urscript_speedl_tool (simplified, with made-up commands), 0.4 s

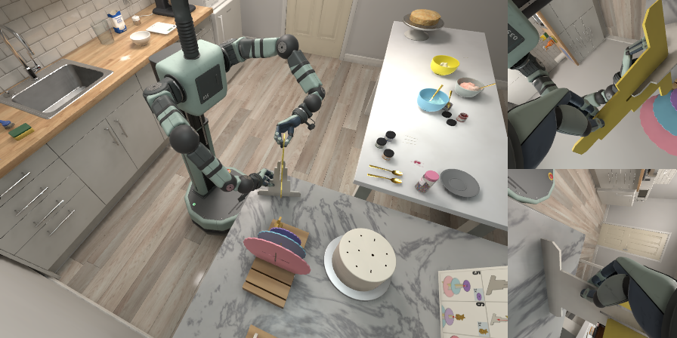R 48 928 648, 72 69 2, -8 5 100, 0, tips 11 31 104, 14 43 105, 3 43 104, -11 41 102. L 87 699 664, -15 25 -96, 97 -16 -19, 0, tips 13 -33 105, 18 -45 106, 4 -44 104, -11 -41 102. Base. Camera 1024, -3 79 62, 100 3 0

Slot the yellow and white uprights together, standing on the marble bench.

right: speedl(in_tool([0.000, 0.000, 0.000, 0.00, 0.00, 0.00]), a=5)
right: rq_move(255)
right: set_thumb([0.000, 0.000, 0.000])
right: set_index([0.000, 0.000, 0.000])
right: set_middle([0.000, 0.000, 0.000])
right: set_ring([0.000, 0.000, 0.000])
left: speedl(in_tool([0.028, -0.013, 0.010, 0.00, -0.01, -0.03]), a=5)
left: rq_move(255)
left: set_thumb([0.000, 0.000, 0.000])
left: set_index([0.000, 0.000, 0.000])
left: set_middle([0.000, 0.000, 0.000])
left: set_ring([0.000, 0.000, 0.000])
set_base([0.000, 0.000, 0.000])
